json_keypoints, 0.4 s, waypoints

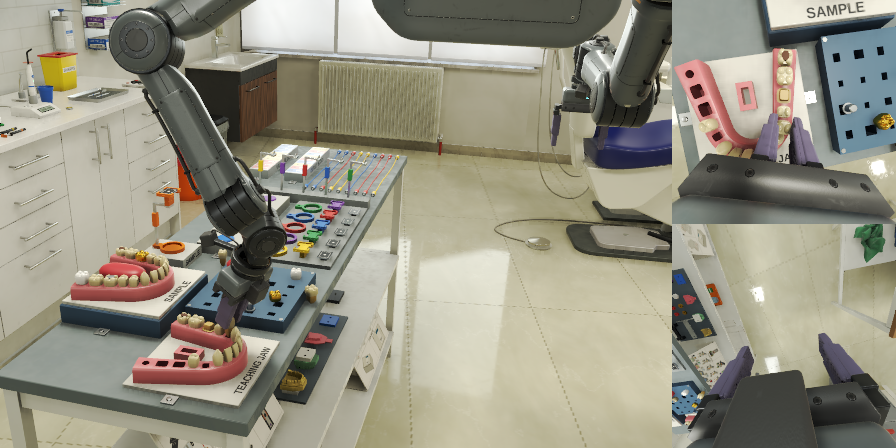R 605 -213 305, 0 0 -100, 0 -100 0, 94. L -18 411 73, 14 38 -92, 94 -35 0, 19. Base. Camera -1032 -28 690, 91 22 -37, 24 -97 3
{"right": {"points": [605.3, -212.8, 424.9, 605.3, -155.8, 304.8, 605.3, -269.8, 304.9]}, "left": {"points": [-35.0, 366.1, 182.6, 0.6, 404.4, 72.8, -36.3, 418.1, 72.7]}, "base": [0.0, 0.0, 0.000]}

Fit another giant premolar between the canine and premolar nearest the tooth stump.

{"right": {"points": [605.2, -212.7, 424.8, 605.2, -155.7, 304.8, 605.2, -269.7, 304.8]}, "left": {"points": [-34.2, 366.2, 165.6, -0.1, 405.0, 55.8, -33.9, 417.6, 55.7]}, "base": [-0.3, 0.1, 0.000]}
